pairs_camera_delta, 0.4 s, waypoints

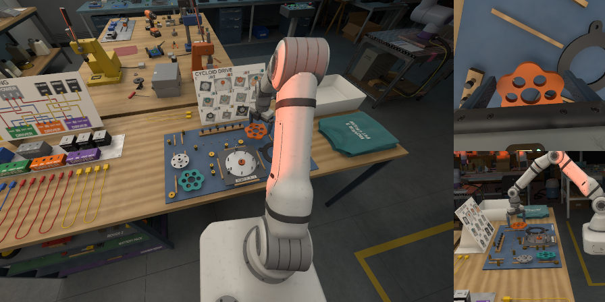R 174 -128 884, 6 62 78, 69 54 -48, 108. Base. Head -6 52. Camera 708, 0 -62 -79

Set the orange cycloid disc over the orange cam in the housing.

position x=-40 y=+83 z=-67 rotation rx=+0.8 ry=+19.2 rz=+27.4 grip=-10 | base forward=+0 left=+0 turn_left=+0.0 | head pan=-0.7 tilt=-0.1
